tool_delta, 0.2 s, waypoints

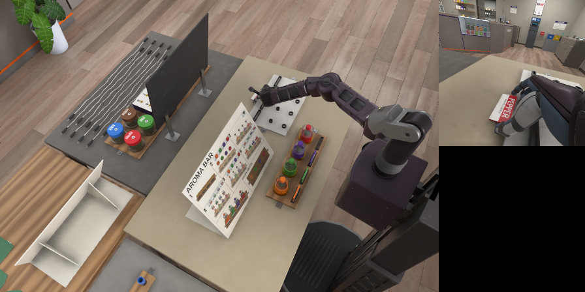R 94 1187 1059, -43 85 31, 55 -3 84, 43, tips 13 1 105, 13 77 106, 5 37 62, -8 33 56, -18 33 50. Base. Camera 1201, -7 83 55, 100 8 0

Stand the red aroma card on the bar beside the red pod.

R500501499501500499495t500504500i500497500m500500500r500501500l500500499 B500501500
